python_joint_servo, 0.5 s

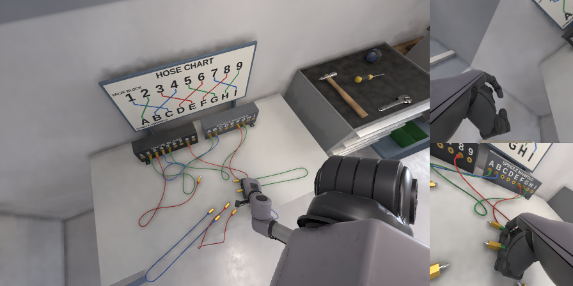R joints -41 -5 98 -51 -41 95, 186 -309 -4, 11 6 -99, 48 -88 0, 0, tips 15 34 107, 22 55 108, 5 43 71, -11 41 63, -27 38 56. L joints -25 15 140 0 -50 0, 406 311 296, 48 15 -86, -87 21 -45, 12, tips 16 -28 108, 23 -66 109, 5 -43 74, -11 -40 66, -27 -38 59. Torso joints 601. Base. Head -58 62. Camera 194 -55 896, 25 -40 -88, -85 -52 0
right.servo_j([-0.719, -0.091, 1.704, -0.895, -0.714, 1.656])
right.gripper.move(0.000)
right.move_thumb(0.015, 0.034, 0.107)
right.move_index(0.022, 0.055, 0.108)
right.move_middle(0.005, 0.043, 0.071)
right.move_ring(-0.011, 0.041, 0.063)
right.move_little(-0.027, 0.038, 0.056)
left.servo_j([-0.438, 0.269, 2.443, 0.003, -0.869, 0.004])
left.gripper.move(0.012)
left.move_thumb(0.016, -0.028, 0.108)
left.move_index(0.023, -0.066, 0.109)
left.move_middle(0.005, -0.043, 0.074)
left.move_ring(-0.011, -0.040, 0.066)
left.move_little(-0.027, -0.038, 0.059)
torso.move(0.601)
base.move(0.000, 0.000, 0.000)
head.move(-1.018, 1.083)

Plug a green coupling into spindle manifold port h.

right.servo_j([-0.738, -0.100, 1.758, -0.871, -0.734, 1.612])
right.move_thumb(0.016, 0.043, 0.104)
right.move_index(0.021, 0.047, 0.104)
right.move_middle(0.005, 0.043, 0.066)
right.move_ring(-0.011, 0.041, 0.058)
right.move_little(-0.027, 0.038, 0.054)
head.move(-1.017, 1.083)
